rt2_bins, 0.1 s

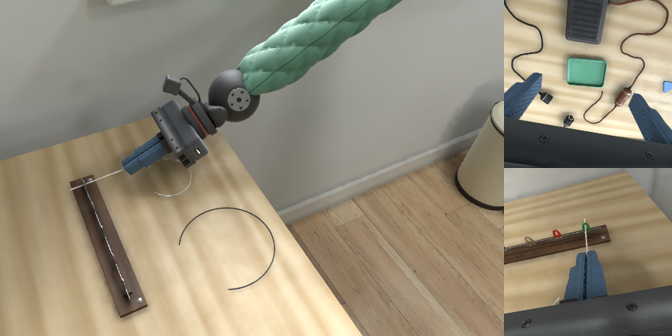R 750 -755 818, 91 7 -41, 8 -100 0, 1. L 836 -86 1030, 0 0 -100, 0 -100 0, 110. Camera 816 -197 1416, -31 -60 -74, -91 40 7

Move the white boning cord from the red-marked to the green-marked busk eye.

0 131 128 127 128 128 128 255 128 128 128 128 128 128 0
